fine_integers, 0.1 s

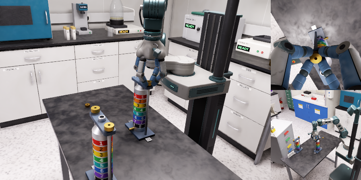R 434 311 257, 0 0 -100, 48 -88 0, 23, tips 0 -21 155, 21 0 156, 0 21 155, -21 0 155. Base. Camera 801 999 573, -38 -83 -42, -92 40 4
43367,31121,25748,30419,7733,3,2313,0,-2148,15450,2123,0,15569,0,2064,15523,-2099,0,15538,0,0,0

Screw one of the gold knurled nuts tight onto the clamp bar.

43371,31133,25741,27739,14688,13,1934,0,-1950,15352,1922,0,15474,0,1960,15468,-1965,0,15475,16,0,-3
